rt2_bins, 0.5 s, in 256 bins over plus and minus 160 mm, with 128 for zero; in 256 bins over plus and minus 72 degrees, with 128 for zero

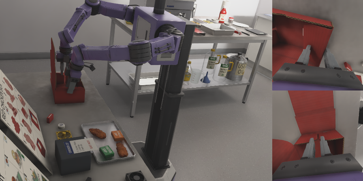R 537 -76 917, 2 1 -100, -100 1 -2, 21. L 541 130 921, 21 -14 -97, 2 99 -14, 45. Base. Camera 755 1462 1603, -36 -82 -44, -93 34 13

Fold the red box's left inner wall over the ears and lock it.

0 128 128 128 128 128 128 186 134 134 112 151 99 124 174 128 128 128
